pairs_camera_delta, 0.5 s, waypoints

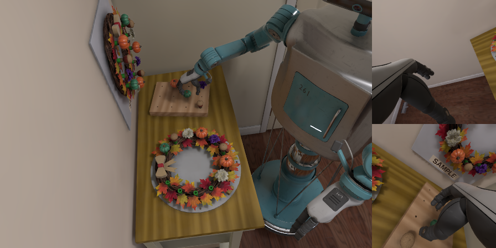R 19 -151 1255, 11 61 79, -98 -8 20, 56, tips 15 12 124, 21 82 126, 4 83 125. L 314 233 653, 10 61 79, 83 -49 27, 96, tips 15 12 123, 21 -106 124, 4 -106 125. Base. Camera 1046, -10 -61 -79

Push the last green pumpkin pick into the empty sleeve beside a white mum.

R: position x=-19 y=-40 z=+80 rotation rx=+0.5 ry=+3.5 rz=+4.8 grip=-1 thumb thumb_x=+0 thumb_y=+0 thumb_z=+0 index index_x=+0 index_y=+0 index_z=+0 middle middle_x=+0 middle_y=+0 middle_z=+0 | L: position x=+0 y=+0 z=+0 | base forward=+0 left=+0 turn_left=+0.0
